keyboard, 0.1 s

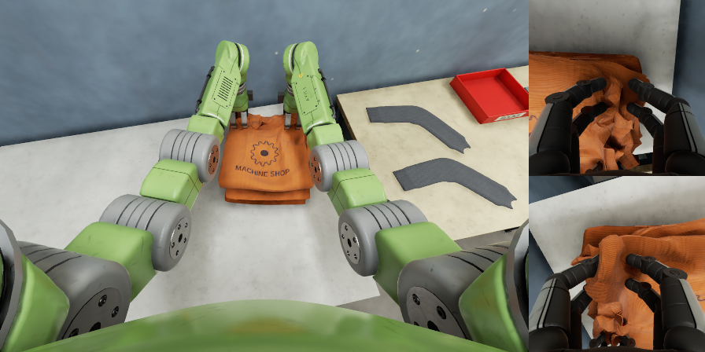R 94 675 557, 0 100 5, 1 5 -100, 23, tips 19 -20 147, 18 19 146, -18 19 146, -18 -19 146. L -85 680 568, 0 100 5, -1 -5 100, 26, tips 19 21 147, 18 -21 147, -18 -21 147, -18 22 147. Base. Head 0 63. Camera 774, 0 89 45, 100 0 0

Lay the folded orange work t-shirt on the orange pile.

R> x4 thumb 0 2 0 index 0 -3 0 middle 0 -3 0 ring 0 2 0 L> f1 w1 x4 thumb 0 -3 0 index 0 3 0 middle 0 3 0 ring 0 -4 0
